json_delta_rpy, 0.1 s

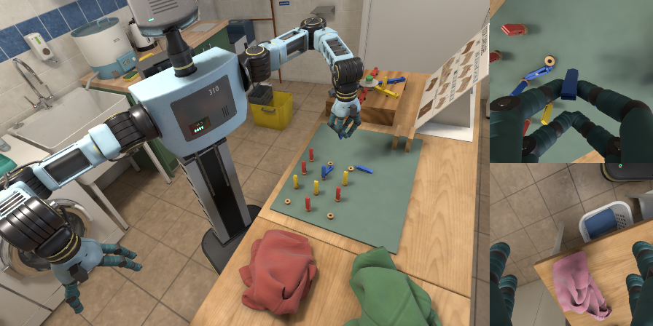R 361 -440 258, 0 0 -100, 0 100 0, 112, tips 19 -66 131, 19 66 131, -19 66 131, -19 -66 131. L 337 367 161, 1 -1 -100, 31 95 0, 5, tips 18 9 129, 19 -12 130, -19 -4 130, -19 5 130. Base. Camera 802 -257 776, -66 32 -68, 58 79 -19

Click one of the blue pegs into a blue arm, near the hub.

{"left": {"position": {"x": -14.5, "y": 23.8, "z": 1.3}, "rotation": {"roll": 0.0, "pitch": 0.1, "yaw": 5.2}, "grip": 0.00}}
